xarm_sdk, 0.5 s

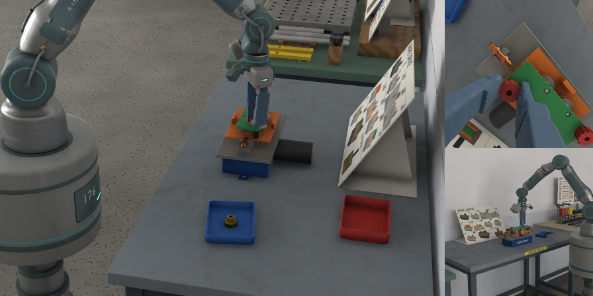R 526 211 148, 0 0 -100, -55 83 0, 26. Base. Camera 867 -1450 941, -22 86 -46, 97 25 2
arm.set_servo_cartesian([525.7, 210.8, 147.7, -180.0, 0.1, -146.5])
arm.set_gripper_position(250)
base.move(0.0, 0.0, 0.0)

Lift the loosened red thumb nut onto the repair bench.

arm.set_servo_cartesian([523.1, 197.9, 148.0, -180.0, 0.0, -77.3])
arm.set_gripper_position(0)
base.move(0.1, -0.2, 0.0)
